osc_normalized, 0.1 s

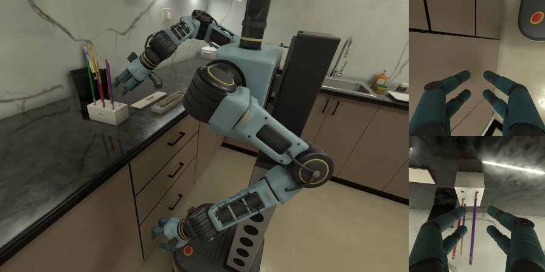R 467 69 1025, 70 13 -71, -19 98 -1, 33, tips 19 -25 131, 19 25 131, -19 25 131, -19 -25 131. L 166 299 629, 64 -1 -77, -77 0 -64, 20, tips 19 18 131, 19 -18 131, -19 -18 131, -19 18 131. Base. Camera -65 611 1283, 29 -79 -53, -91 -40 9

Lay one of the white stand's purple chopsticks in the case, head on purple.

[0.036, -0.002, -0.039, 0.027, -0.001, -0.004, 0.52, 0.000, 0.032, 0.000, 0.000, -0.038, 0.000, 0.000, -0.032, 0.000, 0.000, 0.032, 0.000, 0.000, 0.000, 0.000, 0.000, 0.000, 0.000, 0.63, 0.000, 0.000, 0.000, 0.000, 0.000, 0.000, 0.000, 0.000, 0.000, 0.000, 0.000, 0.000, 0.000, 0.000, 0.000]
